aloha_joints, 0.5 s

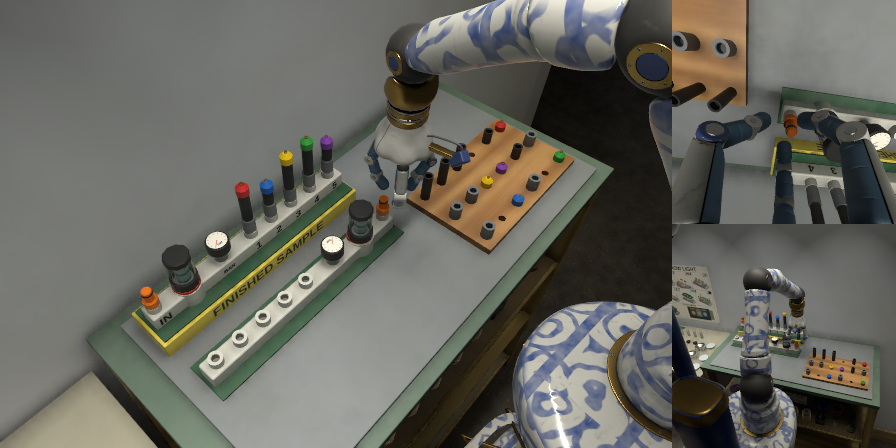R joints -24 27 -24 102 13 53 -80, 520 43 114, 1 0 -100, 27 96 0, 33, tips 0 -24 147, 21 12 147, -21 12 147. Torso joints 525. Base. Camera 123 523 770, 48 -42 -77, -66 -75 -1
[-0.415, 0.479, -0.414, 1.772, 0.235, 0.925, -1.397, 0.23, 0.000, -0.024, 0.147, 0.021, 0.012, 0.147, -0.021, 0.012, 0.147, 0.525, 0.000, 0.000, 0.000]

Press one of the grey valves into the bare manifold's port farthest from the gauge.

[-0.353, 0.294, -0.490, 2.114, 0.201, 0.771, -1.452, 0.23, 0.000, -0.024, 0.147, 0.022, 0.012, 0.147, -0.021, 0.012, 0.147, 0.525, 0.000, 0.000, 0.000]
